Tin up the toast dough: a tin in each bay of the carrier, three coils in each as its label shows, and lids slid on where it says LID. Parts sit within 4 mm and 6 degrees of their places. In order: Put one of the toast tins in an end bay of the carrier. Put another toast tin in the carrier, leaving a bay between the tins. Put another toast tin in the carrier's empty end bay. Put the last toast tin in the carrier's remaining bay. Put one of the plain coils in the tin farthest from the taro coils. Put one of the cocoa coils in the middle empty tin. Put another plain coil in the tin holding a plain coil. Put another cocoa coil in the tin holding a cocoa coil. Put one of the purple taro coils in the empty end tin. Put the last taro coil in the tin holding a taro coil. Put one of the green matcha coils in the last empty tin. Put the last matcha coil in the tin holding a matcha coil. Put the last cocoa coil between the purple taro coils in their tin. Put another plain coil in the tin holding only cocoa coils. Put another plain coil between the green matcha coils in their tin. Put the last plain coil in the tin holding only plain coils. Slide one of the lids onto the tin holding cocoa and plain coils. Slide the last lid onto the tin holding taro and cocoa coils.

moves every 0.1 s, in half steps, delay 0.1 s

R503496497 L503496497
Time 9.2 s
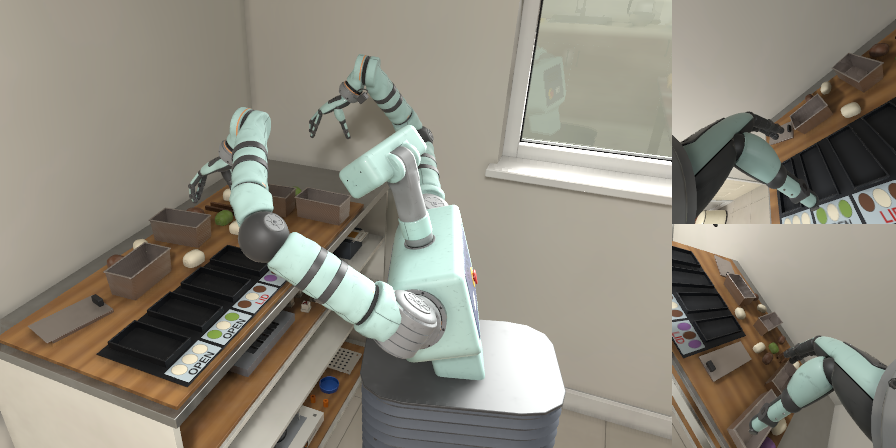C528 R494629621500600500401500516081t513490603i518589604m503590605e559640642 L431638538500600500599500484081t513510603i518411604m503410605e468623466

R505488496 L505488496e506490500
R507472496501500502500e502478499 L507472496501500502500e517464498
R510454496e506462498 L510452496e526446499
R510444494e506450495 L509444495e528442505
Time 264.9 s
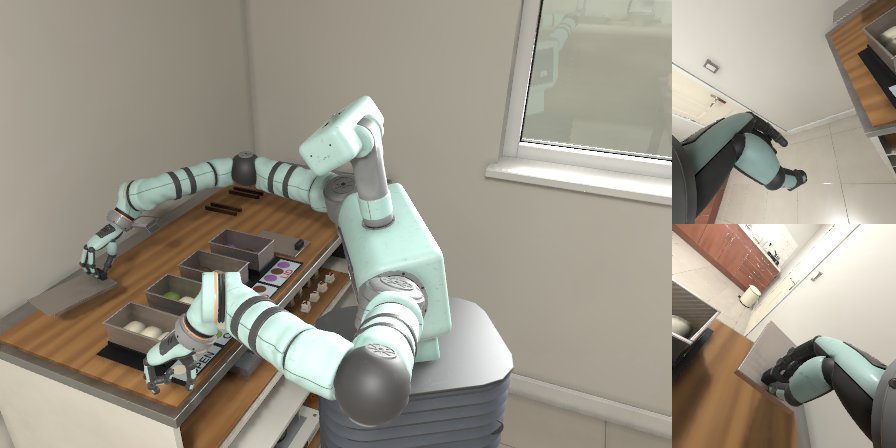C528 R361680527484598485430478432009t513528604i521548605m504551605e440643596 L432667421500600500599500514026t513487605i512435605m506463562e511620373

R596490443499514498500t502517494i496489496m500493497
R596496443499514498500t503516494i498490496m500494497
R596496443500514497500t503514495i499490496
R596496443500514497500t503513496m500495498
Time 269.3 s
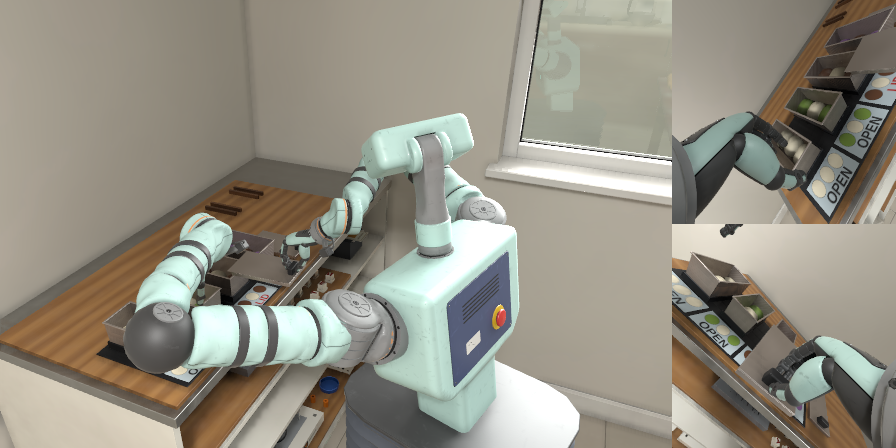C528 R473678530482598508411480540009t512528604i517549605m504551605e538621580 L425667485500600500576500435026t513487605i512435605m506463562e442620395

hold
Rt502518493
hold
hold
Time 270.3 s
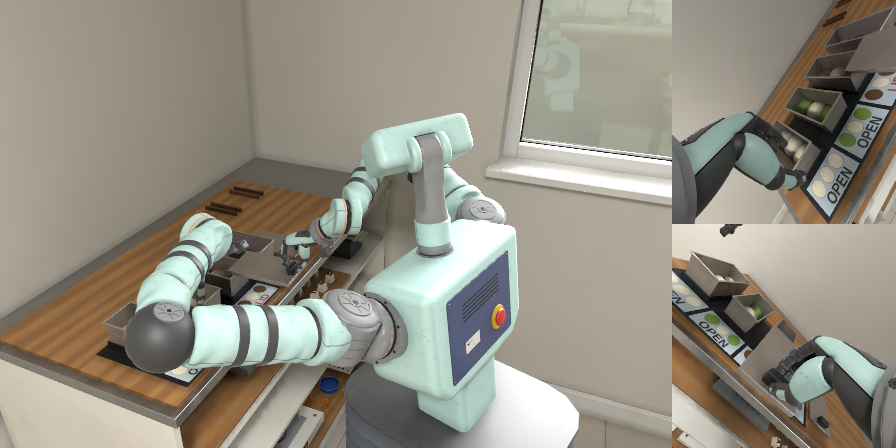C528 R473679530482598508411480541009t512528604i518549605m503551605e538621580 L425667485500600500576500435026t513487605i512435605m506463562e442620394

R502530499498504501500
R503522500
hold
hold
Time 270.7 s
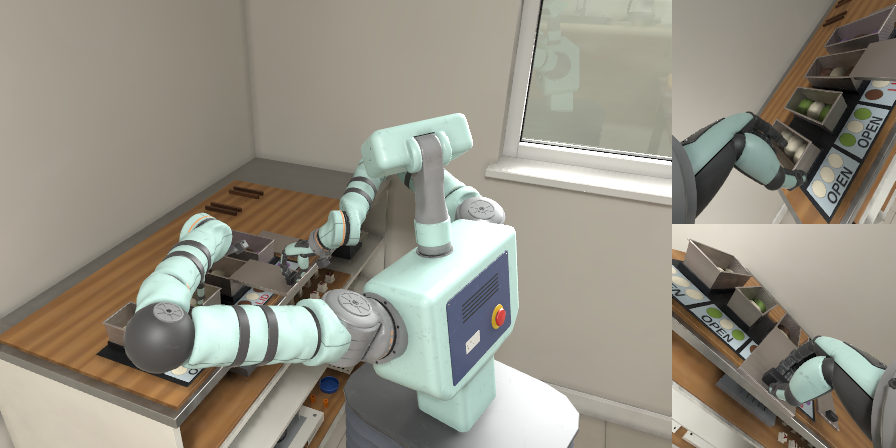C528 R472686530482598507412481544009t512528604i517550605m503551605e535626580 L425667485500600500576500435026t513487605i512435605m506463562e442620394

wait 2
Rt502515495m501495498
R503498500
hold
R503498500
hold
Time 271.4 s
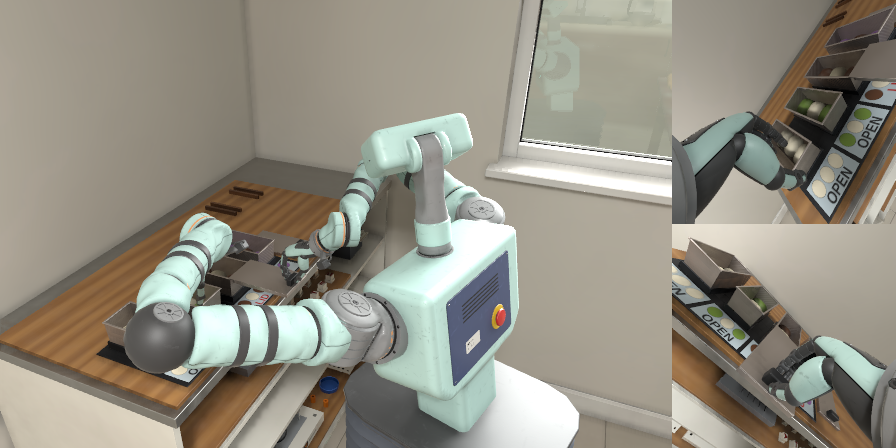C528 R472686530482598507412481544009t513528604i517550605m504551605e535626580 L425667485500600500576500435026t513487605i512435605m506463562e442620394

hold
R501496502500498500500
R497496503
R497496503499496498500
R497496503
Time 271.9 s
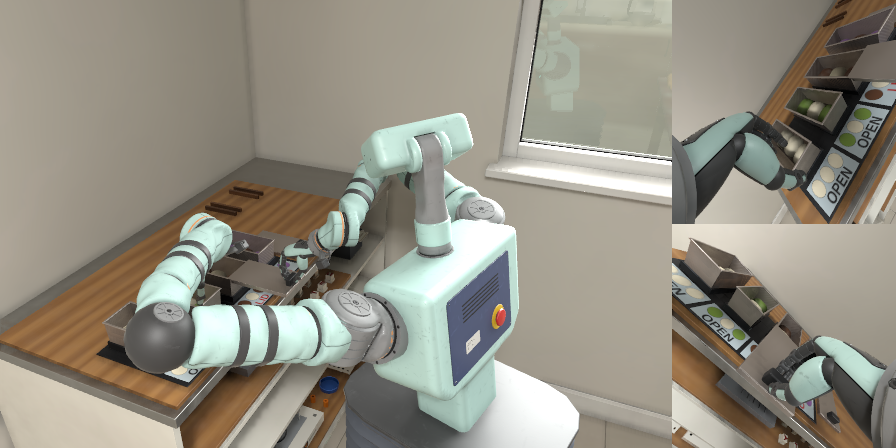C528 R471686530482598507412481543009t513528604i517550605m504551605e535626580 L425667485500600500576500435026t513487605i512435605m506463562e442620394

hold
hold
hold
R495496504
R488494505
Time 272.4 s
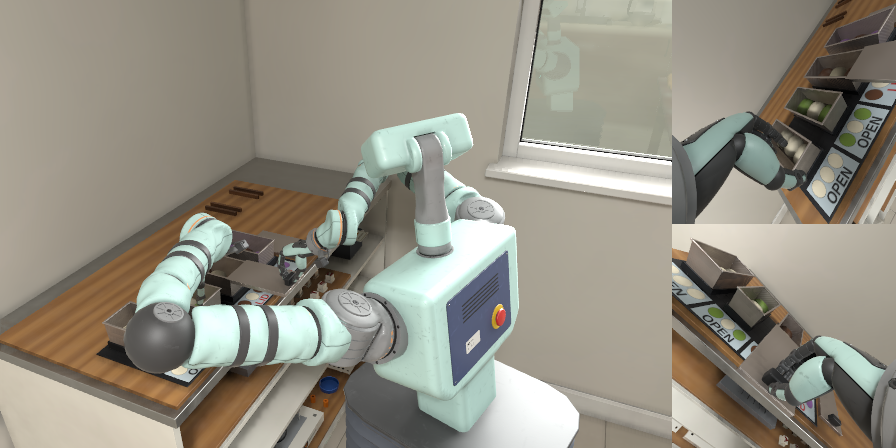C528 R471686530483598506411482542009t512528604i517550605m504551605e535627580 L425667485500600500576500435026t513487605i512435605m506463562e442620394

R485494507500500500500
R487496506
R493496504
hold
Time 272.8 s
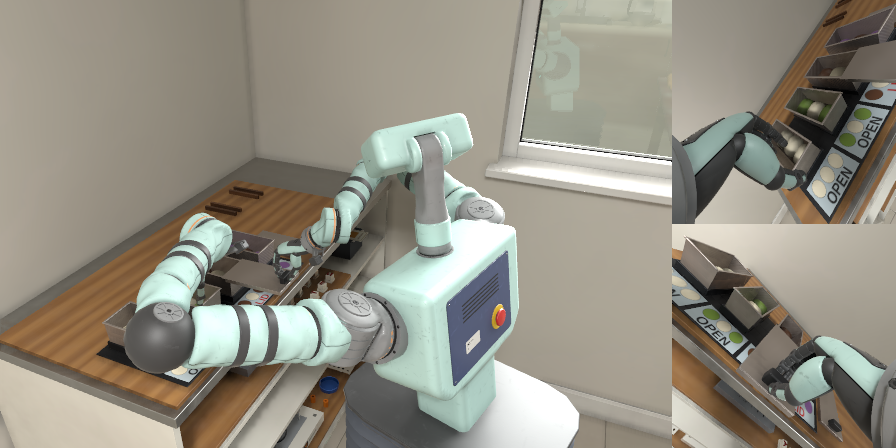C528 R467686532483598506411482542009t512528604i517550605m504551605e535627580 L425667485500600500576500435026t513487605i512435605m506463562e442620394

hold
R504498499
R501498502
R488498508
R474496512
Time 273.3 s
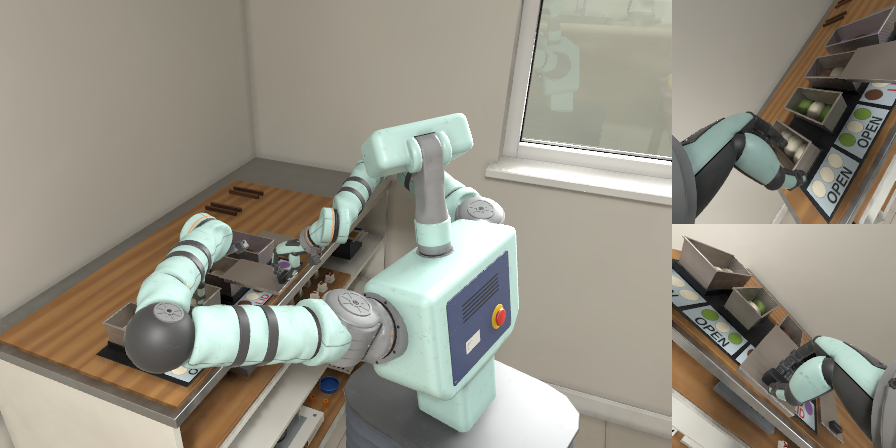C528 R467686532483598506411482542009t512528604i517550605m504551605e535628580 L425667485500600500576500435026t513487605i512435605m506463562e442620394

R463496519501502502500
R456498522i500492497m500498499
R447498527501500504500
R441498530t502517495i500494498m500499500
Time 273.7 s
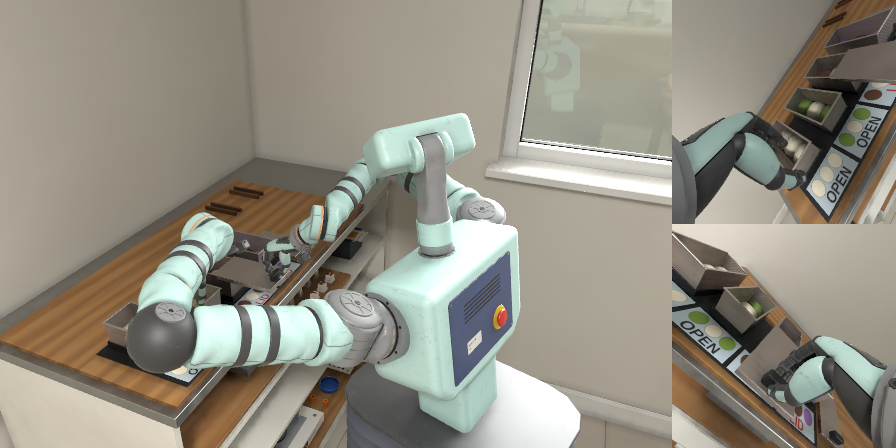C528 R460686535483598507411482542010t512526605i517547605m504549604e533630580 L425667485500600500576501435026t513487605i512435605m506463562e442620395

R438500530501500504500
R438500530t502516495
R446498526503500503500t502516495i500495498
R453498522t502515495i500496498m499500500
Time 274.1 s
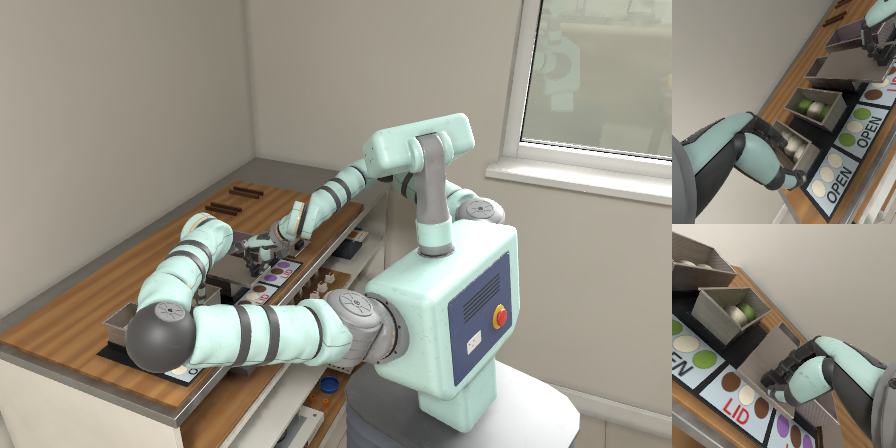C528 R447686541482598507411481542010t512525605i518547605m504549604e530634578 L425667485500600500576500435026t513487605i512435605m506463562e442620395

R463500519501500504500t502514496i500497498
R469500516t502513496m500501500
R472500514t502515495i499495498m500499500
R476500513t502519493i499493497m501498499
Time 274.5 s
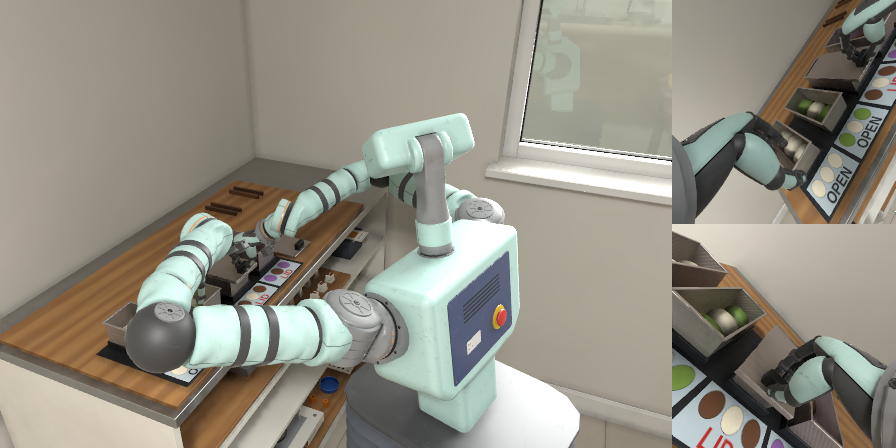C528 R439686545481598508412479542011t513525605i518548604m503549605e527636576 L425667485500600500576500435026t513487605i512435605m506463562e442620395

R487500509t503522492i499491497m501495498
R494500505t503523491i500489496
R497498503t503524490i500488495m500495497
Rt503523491e497496497
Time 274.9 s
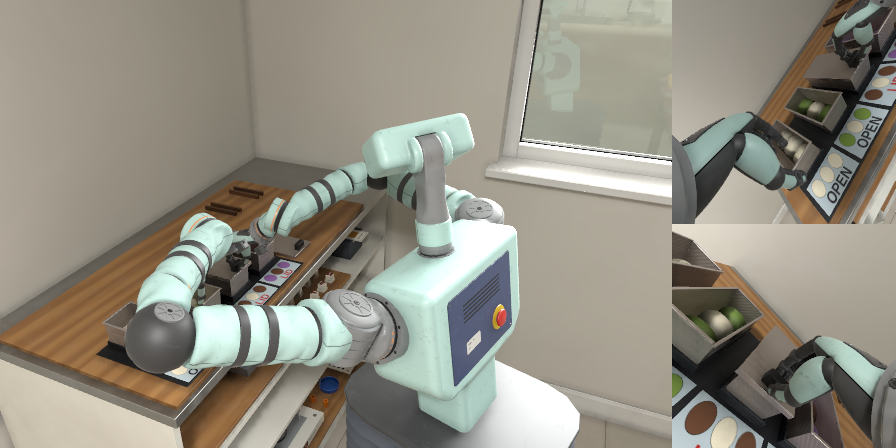C528 R436686546480598508412479542009t513527604i518548605m504549605e526637576 L425667485500600500576500435026t513487605i512435605m506463562e442620395

Rt503522492i498490496m500496498
Rt503521492i498491496
Rt502516495i499493498m500497499
Rt501505498i500498499m500499499
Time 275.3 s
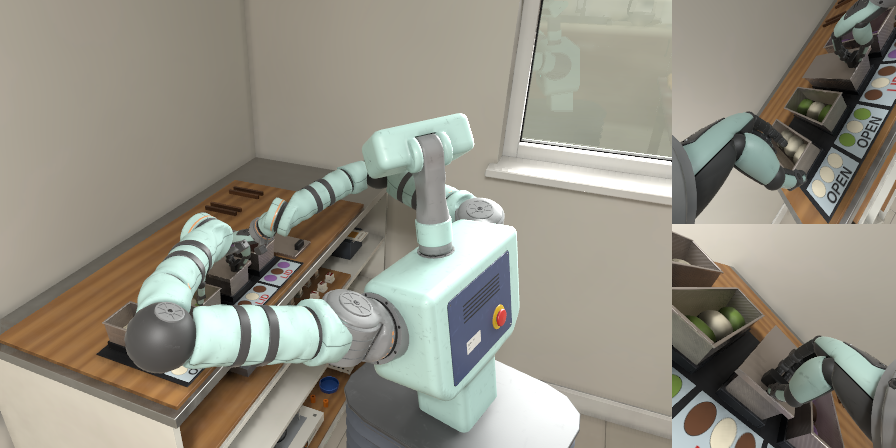C528 R436686546480598508412479542010t513526604i518548605m504549604e526636575 L425667485500600500576500435026t513487605i512435605m506463562e442620395

Rt500499500i501500500m500501500
R498496501t500499500i501501500
R500492500t500499500i501502500m500502500
R503480500t500499500i501503500m500503500
R504468499t501497499i501508500m500506500
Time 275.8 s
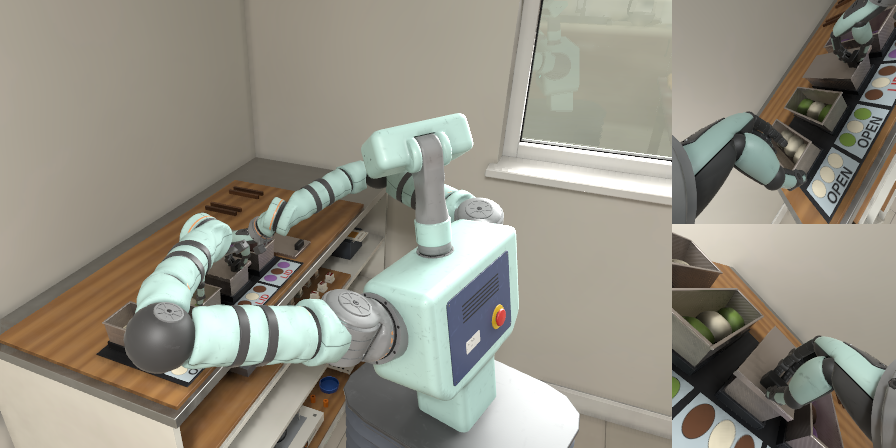C528 R435686546480598508412479542015t512522605i519549605m504550604e526636575 L425667485500600500576500435026t513487605i512435605m506463562e442620394

R506464500t501497500i500508501m500507501
R507468505i499507501
R513476518t500499500
R522486531m500502500
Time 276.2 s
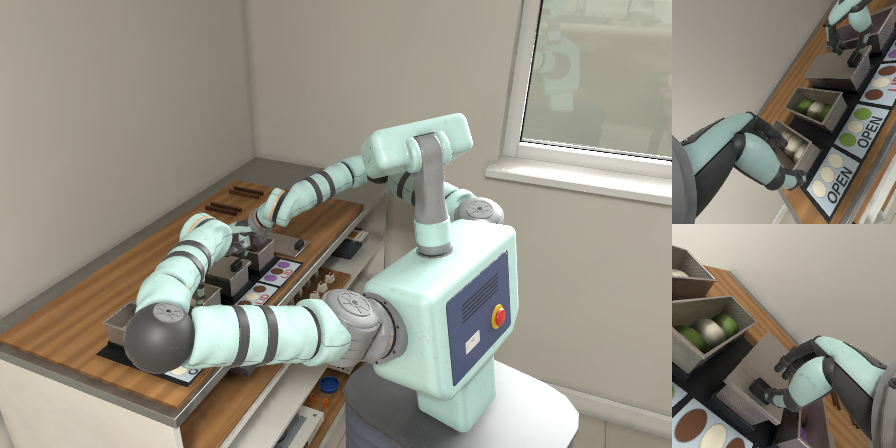C528 R436679547480598508412478542025t513519604i519557605m504557605e527632576 L425667485500600500576500435026t513487605i512435605m506463562e442620394

R535492549t500501500
R545494564m500501500
R551494574
R557494581e568498539
